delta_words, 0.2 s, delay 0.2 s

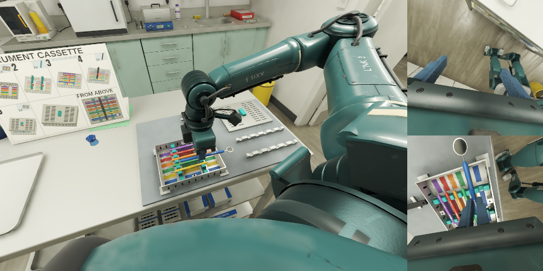R -8 377 289, 1 100 0, 27 0 -96, 8. L -480 136 -104, 0 100 0, 81 0 58, 110. Base. Head -35 46. Camera 465, 0 72 70, 100 0 0

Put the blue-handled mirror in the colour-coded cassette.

R left 39 down 17 near 32 ccw 3 close 8 L up 1 B500500500 E500500
